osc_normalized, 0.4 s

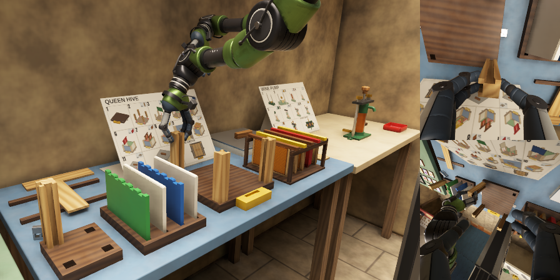R 657 -237 369, -27 50 -82, -14 -86 -48, 75, tips 0 -46 146, 12 46 147, -12 46 147. L 613 -2 167, -1 -4 -100, 37 93 -4, 27, tips 0 21 145, 12 -22 146, -12 -22 146. Base. Camera 114 828 455, 40 -87 -29, -90 -43 3

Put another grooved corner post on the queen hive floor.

[0.000, 0.000, 0.000, 0.000, 0.000, 0.000, -0.19, 0.000, 0.000, 0.000, 0.000, 0.000, 0.000, 0.000, 0.000, 0.000, 0.000, -0.001, -0.038, 0.000, 0.000, 0.000, 0.81, 0.000, 0.000, 0.000, 0.000, 0.000, 0.000, 0.000, 0.000, 0.000, 0.000, 0.000, 0.000]
